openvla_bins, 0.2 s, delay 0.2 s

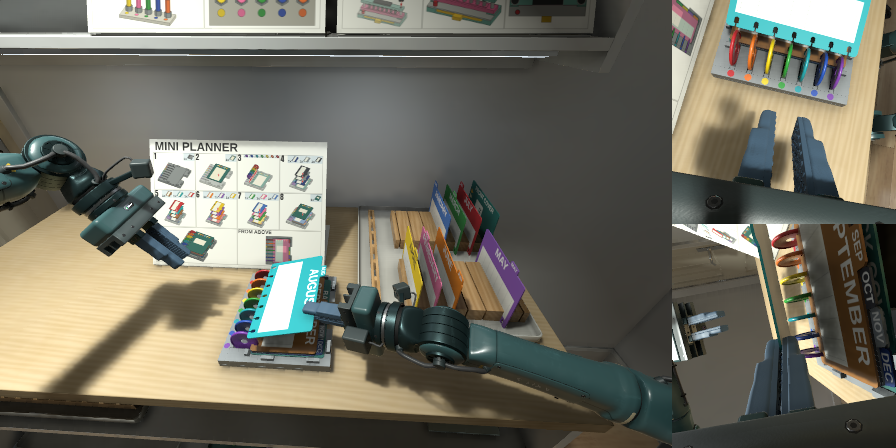R -40 146 485, -89 -2 46, 26 80 54, 1. L -271 55 494, 59 67 45, -4 58 -81, 15. Base. Head -6 35. Camera 491, 0 -82 -57

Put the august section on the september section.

128 136 134 128 128 128 0 128 128 128 128 128 128 34 128 128 128 128 128
